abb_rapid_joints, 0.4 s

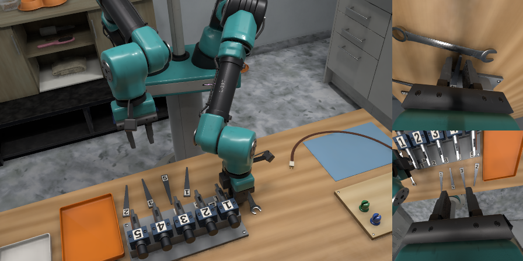R joints -18 43 79 -24 56 17, 737 -117 241, 17 4 -98, 22 -98 -1, 34. L joints -12 63 71 -24 54 132, 766 115 22, -1 0 -100, 97 24 -1, 24. Camera 1420 -3 832, -76 2 -65, 9 99 -7
T_ROB_R: MoveAbsJ [-17.9,42.9,79.5,-23.9,55.6,16.8], vmax, fine, tool0;
T_ROB_R: g_MoveTo 34.0;
T_ROB_L: MoveAbsJ [-11.7,63.0,71.0,-24.1,53.5,131.5], vmax, fine, tool0;
T_ROB_L: g_MoveTo 24.4;

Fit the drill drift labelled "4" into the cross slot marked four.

T_ROB_L: MoveAbsJ [-11.6,63.3,71.1,-24.6,52.9,131.9], vmax, fine, tool0;
